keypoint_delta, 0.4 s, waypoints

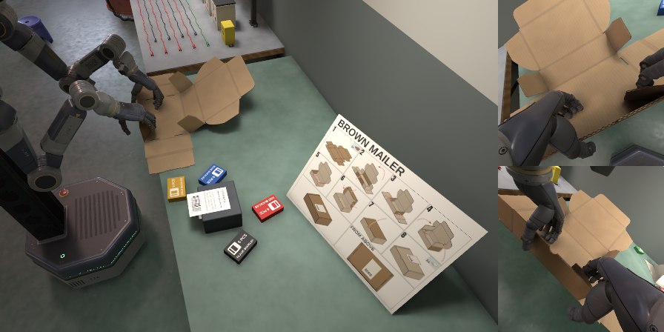R -393 785 831, -3 100 5, 86 0 51, 61, tips 15 9 124, 21 85 126, 4 84 125, -12 86 122, -28 87 109. L -404 810 982, -21 94 -26, -92 -29 -28, 65, tips 15 -6 124, 21 -86 125, 4 -87 123, -12 -82 121, -28 -84 109. Base. Camera 838, 0 77 64, 100 0 0

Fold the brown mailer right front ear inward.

R478498514514501486503501487t500500500i501500500m500500500r500500500l500500500 L499506499500498501491499497t500500500i500499501m501500502r500500500l500500500
